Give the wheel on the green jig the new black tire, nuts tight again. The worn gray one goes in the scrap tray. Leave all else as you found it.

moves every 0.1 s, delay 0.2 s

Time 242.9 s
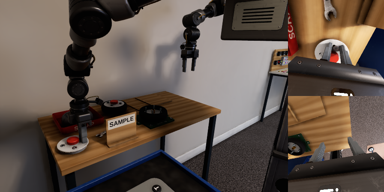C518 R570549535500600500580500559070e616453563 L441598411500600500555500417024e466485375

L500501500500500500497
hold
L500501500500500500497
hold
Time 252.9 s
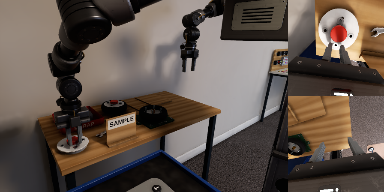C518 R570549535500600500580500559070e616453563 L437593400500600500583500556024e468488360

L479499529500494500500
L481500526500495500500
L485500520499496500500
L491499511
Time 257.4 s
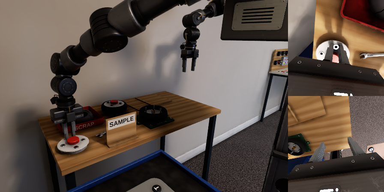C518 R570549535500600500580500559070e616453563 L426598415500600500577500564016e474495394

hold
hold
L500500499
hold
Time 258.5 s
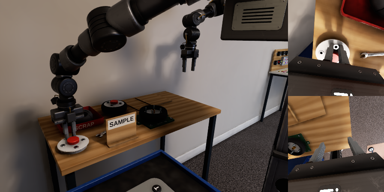C518 R570549535500600500580500559070e616453563 L427598415500600500577500564016e473495391

hold
L500499500500500500507
hold
hold
hold
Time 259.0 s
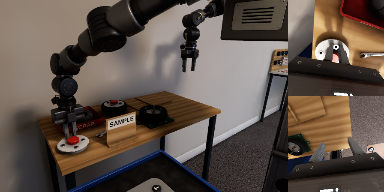C518 R570549535500600500580500559070e616453563 L427598415500600500577500564016e473495391

hold
hold
L501490499
L501481499500502500532
L502480496500512500500
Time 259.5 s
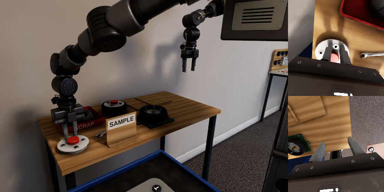C518 R570549535500600500580500559070e616453563 L427598415500600500577500564023e473495391

L506490492500524500500
L507497488500535500500
L508499487500540500500e492487478
L509500487500541500500e493486481
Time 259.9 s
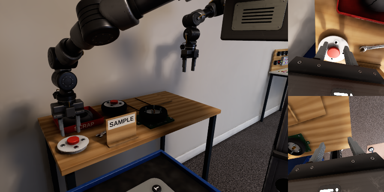C518 R570549535500600500580500559070e616453563 L428592414500600500586500552055e469490382

L508499488500538499500
L506499490500530499500
L504499494500521500500
L503500497500512500500
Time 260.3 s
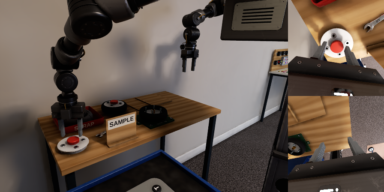C518 R570549535500600500580500559070e617453563 L431592409500600500600500501055e466485374

hold
hold
L500500500
hold
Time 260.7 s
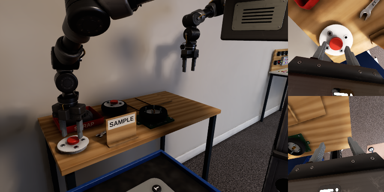C518 R570549535500600500580500559070e616453563 L432592407500600500598500481055e466483372

L500503500
L500509500
L500514500
L500514500
L500511500
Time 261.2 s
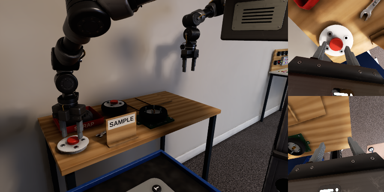C518 R570549535500600500580500559070e616453563 L432593407500600500598500481055e466484373

L500508500
L500506499
L500502500
hold
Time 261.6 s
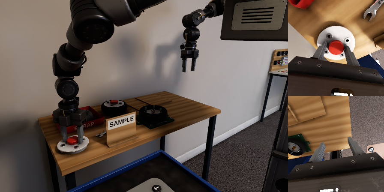C518 R570549535500600500580500559070e616453563 L432598407500600500598500481055e468488376

hold
L500501500500500500497
hold
hold
L500501500500500500497
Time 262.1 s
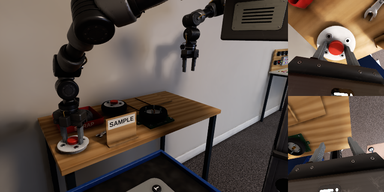C518 R570549535500600500580500559070e616453563 L432598407500600500598500481055e468488376

hold
L500501500500500500497
hold
L500501500500500500497
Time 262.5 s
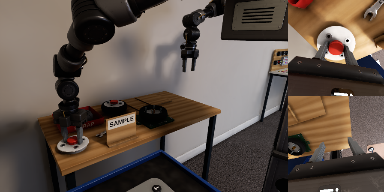C518 R570549535500600500580500559070e616453563 L432598407500600500598500481049e468489376

hold
hold
hold
hold
L500501500500500500490
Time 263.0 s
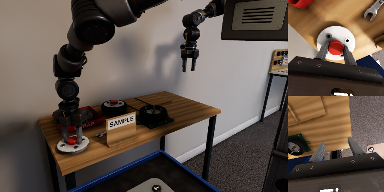C518 R570549535500600500580500559070e616453563 L432598407500600500598500481045e468489376

L500501500500500500490
L500501500500500500490
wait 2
L500497500
L500493500
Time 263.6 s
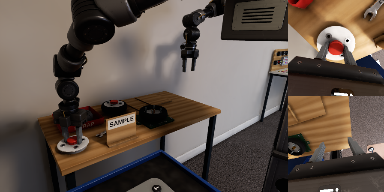C518 R570549535500600500580500559070e616453563 L432598407500600500598500481044e468489376

L499489500
L500487500
L500484500
L501482500
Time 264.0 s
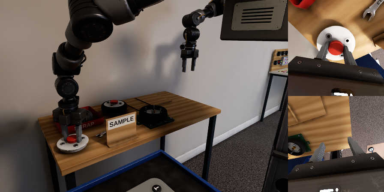C518 R570549535500600500580500559070e616453563 L432596407500600500598500481044e467487375

L500482500
L500485500
L500490500
hold
